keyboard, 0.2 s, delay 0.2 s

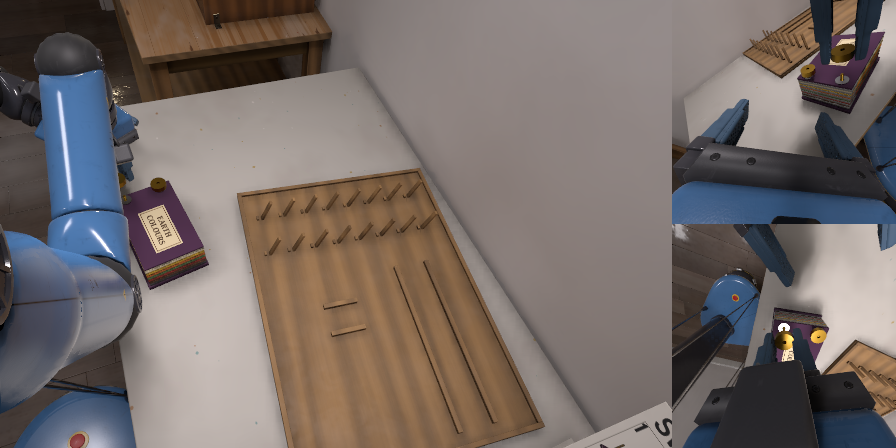R -293 642 522, 0 100 0, 62 0 79, 26. L -323 675 625, 91 37 -18, -36 49 -79, 94. Base. Camera 758, 9 81 58, 99 -11 0

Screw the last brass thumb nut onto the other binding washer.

R> d2 f11 s2 x26
